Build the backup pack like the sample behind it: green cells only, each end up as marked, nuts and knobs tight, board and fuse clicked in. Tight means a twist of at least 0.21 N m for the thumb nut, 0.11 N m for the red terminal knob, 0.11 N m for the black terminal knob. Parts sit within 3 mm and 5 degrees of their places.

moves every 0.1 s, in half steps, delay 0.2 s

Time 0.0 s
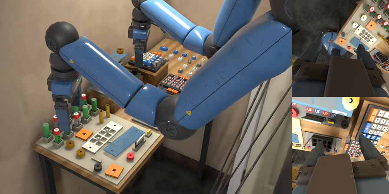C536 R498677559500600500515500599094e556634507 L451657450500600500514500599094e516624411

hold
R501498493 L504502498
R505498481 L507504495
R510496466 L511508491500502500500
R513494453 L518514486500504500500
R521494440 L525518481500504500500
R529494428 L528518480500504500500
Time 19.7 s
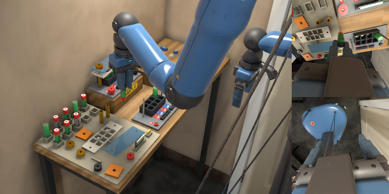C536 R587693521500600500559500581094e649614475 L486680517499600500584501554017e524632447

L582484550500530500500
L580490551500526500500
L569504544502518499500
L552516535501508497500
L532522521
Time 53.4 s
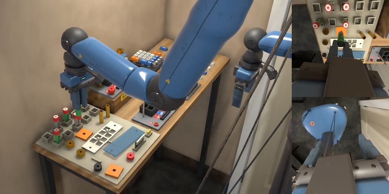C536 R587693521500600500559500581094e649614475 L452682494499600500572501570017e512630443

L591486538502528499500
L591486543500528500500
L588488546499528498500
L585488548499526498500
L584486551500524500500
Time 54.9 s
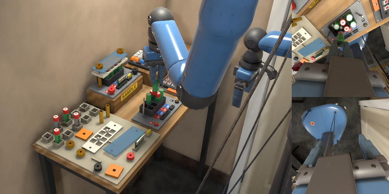C536 R587693521500600500559500581094e649614475 L511680525499600500597501523017e531633448

L500500500
hold
L500508500
L500520500
L499534498502500499500
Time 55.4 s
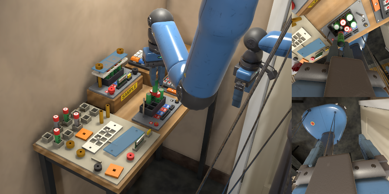C536 R587693521500600500559500581094e649614475 L511681525499600500597501523017e531633448

L499542498
L498540501
L500536500
L500534500
L500534500
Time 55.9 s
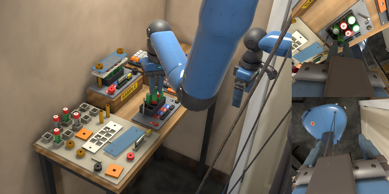C536 R587693521500600500559500581094e649614475 L510691525500600501597500523017e531633447

L500528500
L500522500
hold
L500502500
hold
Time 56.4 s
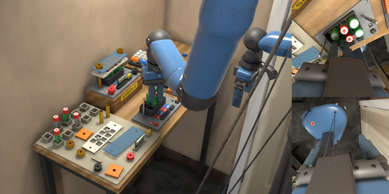C536 R587693521500600500559500581094e649614475 L511698525500600501597500523017e531633447

hold
L500500500500500500510
L500500500500500500506
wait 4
L500494500
L500482500
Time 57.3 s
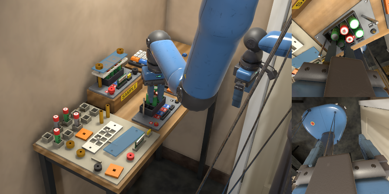C536 R587693521500600500559500581094e649614475 L511698525500600501597500523023e531633447

L494468497500498500500
L481452495500494500500
L457452490500486500506
L430466482500478500500
L412480479499474498500
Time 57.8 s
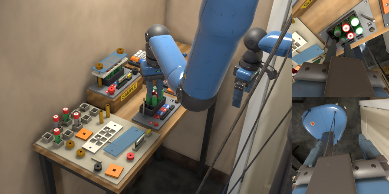C536 R587693521500600500559500581094e649614475 L509691524500600501597500525023e531633447

L405492478499470498500
L405498478498468501500
L408500479498466501500
L410498480500466500500
L409498478499466503500
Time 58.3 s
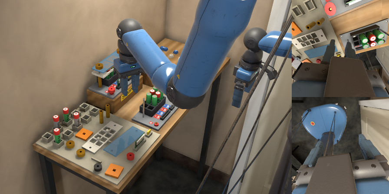C536 R587693521500600500559500581094e649614475 L483686518500600500585499552029e522631449

L408500476499466503500
L407500477500468500500
L407500477500470500500
L405500478498474501500
L413502480499480503500
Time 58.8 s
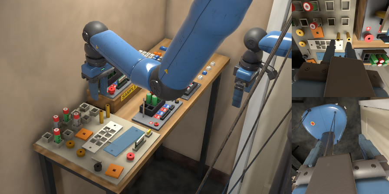C536 R587693521500600500559500581094e649614475 L457686512501600500565499576029e509626453

L424506483501486502500
L444512486500492500500
L467516491
L486512496
hold
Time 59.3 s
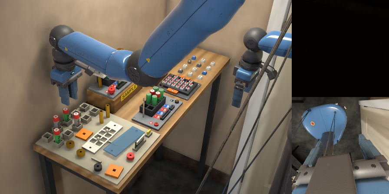C536 R587693521500600500559500581094e649614475 L437689507501600500553500585029e497620457

L500500500
hold
hold
L500506500
L502514499
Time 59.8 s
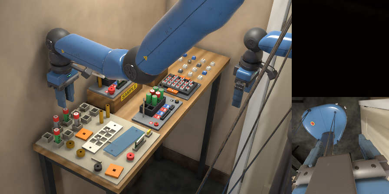C536 R587693521500600500559500581094e649614475 L436690507500600500553500585029e497620457

L503520498
L504524500
L503526501
L500524500
L499520498
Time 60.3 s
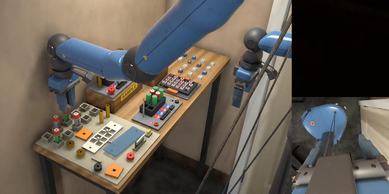C536 R587693521500600500559500581094e649614475 L436696506500600500553500585029e496619457

L500514500
L500508500
hold
hold
L502500499500500500484
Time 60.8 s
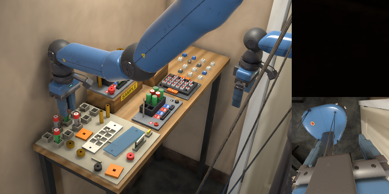C536 R587693521500600500559500581094e649614475 L436699506500600500553500585029e495618458

hold
hold
hold
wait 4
L500486500
L503472501
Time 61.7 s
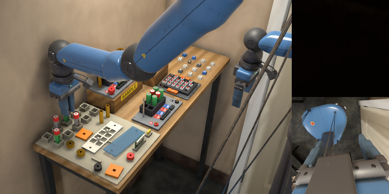C536 R587693521500600500559500581094e649614475 L436699506500600500553500585017e496618458

L519458505500506500500
L540450509500512500500
L567456517500522500500
L588468521500530500500
L593476523500534500500
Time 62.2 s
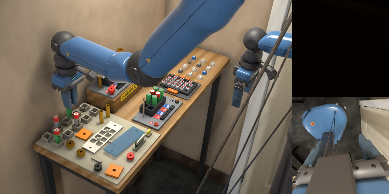C536 R587693521500600500559500581094e649614475 L440691507500600500557500582017e501622455

L589480523500536500500
L586484522499538498500
L584484521499538498500
L584484521500536500500
L587482520500536500500
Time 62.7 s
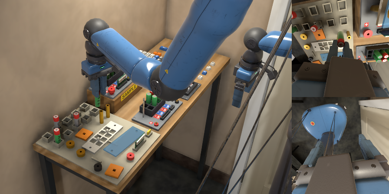C536 R587693521500600500559500581094e649614475 L465684514499600500580501560017e515629451

L591482522502534499500
L594482524501532497500
L589488523499524498500
L575496519500516500500
L554504513
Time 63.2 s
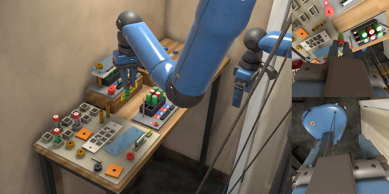C536 R587693521500600500559500581094e649614475 L492679520499600500596500528017e527632448

L529510507
L511510503
hold
hold
hold
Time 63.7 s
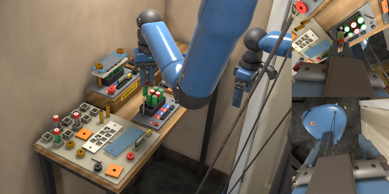C536 R587693521500600500559500581094e649614475 L502680523499600500597500523017e529632448

hold
L502508499499502498500
L501520497
L499532498499500498500
L500542500
L500542500501500497500
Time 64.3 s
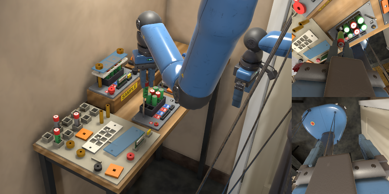C536 R587693521500600500559500581094e649614475 L502683523500600500597500522017e529632448

L500534500
L500532500500500500500
L500534500
L500530500
L500522500
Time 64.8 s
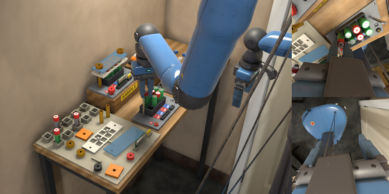C536 R587693521500600500559500581094e649614475 L502694523502600499597498523017e529632448

hold
L501502497
hold
L500500500
L500500500500500500510
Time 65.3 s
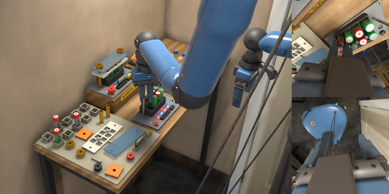C536 R587693521500600500559500581094e649614475 L502698523502600500597498523017e529632448

L500500500500500500506
hold
hold
hold
hold
L500496500
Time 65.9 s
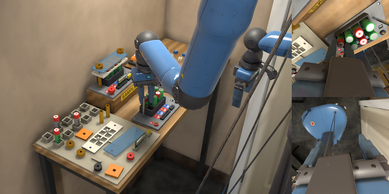C536 R587693521500600500559500581094e649614475 L502698523502600500597498523023e529632448

L500486500
L497474499
L486460492500494500500
L471450482500488500506
L446458466498482501500
L423474454498476501500
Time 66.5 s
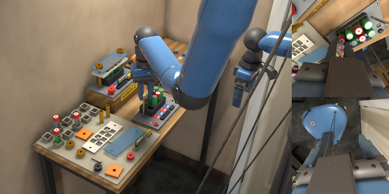C536 R587693521500600500559500581094e649614475 L501693522502600500597498524023e528633447

L416488449500472500500
L413496448500470500500
L413500448498468501500
L415500447499466503500
L415500447499466503500
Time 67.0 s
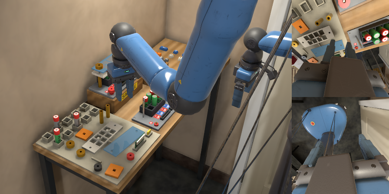C536 R587693521500600500559500581094e649614475 L479686508502600500587498549029e523633443

L414498450499466503500
L413498448499466503500
L415500447498470501500
L415500447500472500500
L416502449501476502500
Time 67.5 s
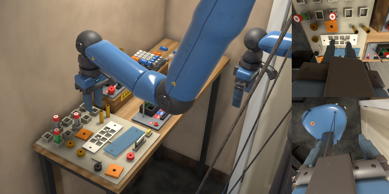C536 R587693521500600500559500581094e649614475 L455686494500600500567500574029e514631442

L423506454499482503500
L437510462498490501500
L458514475
L479516487
L492510493
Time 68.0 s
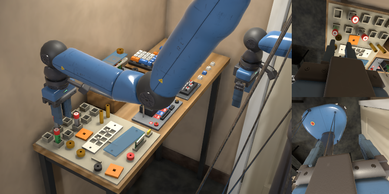C536 R587693521500600500559500581094e649614475 L434688481500600500553500585029e503627442

hold
L503498501501498502500
hold
L500500500500500500500
hold
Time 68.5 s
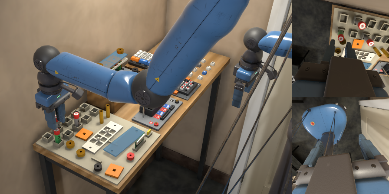C536 R587693521500600500559500581094e649614475 L433690480500600500553500585029e503627442

hold
L500506500
L503514501
L504520500
L503526498
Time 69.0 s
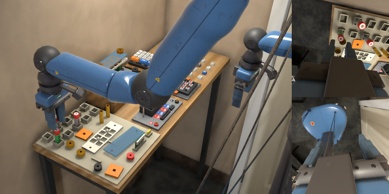C536 R587693521500600500559500581094e649614475 L432691480500600500553500585029e503627442

L502526499
L502524499
L500520500
L500516500
hold
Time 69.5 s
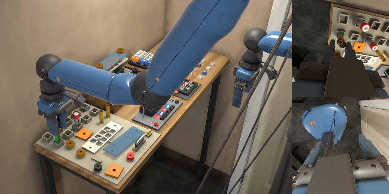C536 R587693521500600500559500581094e649614475 L433698480500600500553500585029e503627442

hold
L500500500500500500484
hold
hold
hold
hold
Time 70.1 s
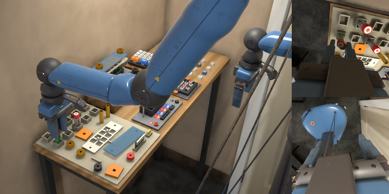C536 R587693521500600500559500581094e649614475 L433699480500600500553500585029e502627442

hold
hold
hold
L500486500
L500472500
L504452502500504500500
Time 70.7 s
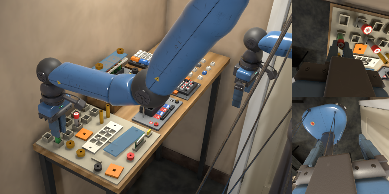C536 R587693521500600500559500581094e649614475 L433699480500600500553500585017e502627442

L513436506500508500500
L540444521500514500500
L569462537500520500500
L585476544499524498500
L588480546499526498500
